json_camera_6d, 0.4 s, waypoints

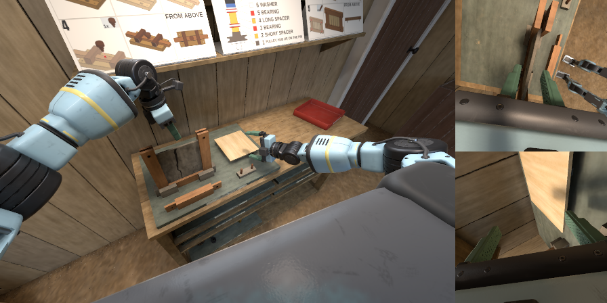R 106 -31 781, -72 -18 67, 18 89 43, 109. L -179 -63 570, 21 60 77, 50 61 -61, 34. Base. Head -20 45. Camera 659, 0 -71 -71
{"right": {"position": [0.106, -0.031, 0.781], "rotation": [0.672, -0.429, 0.603, 0.183, 0.886, 0.427], "gripper": 0.109}, "left": {"position": [-0.179, -0.063, 0.570], "rotation": [0.840, -0.513, 0.174, 0.501, 0.614, -0.610], "gripper": 0.034}, "base": [0.000, 0.000, 0.000], "head": [-0.349, 0.784]}

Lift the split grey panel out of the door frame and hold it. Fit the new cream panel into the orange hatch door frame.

{"right": {"position": [0.094, -0.021, 0.820], "rotation": [0.673, -0.429, 0.603, 0.183, 0.886, 0.426], "gripper": 0.109}, "left": {"position": [-0.183, -0.011, 0.613], "rotation": [0.845, -0.507, 0.170, 0.493, 0.616, -0.614], "gripper": 0.034}, "base": [0.000, 0.000, 0.000], "head": [-0.347, 0.784]}
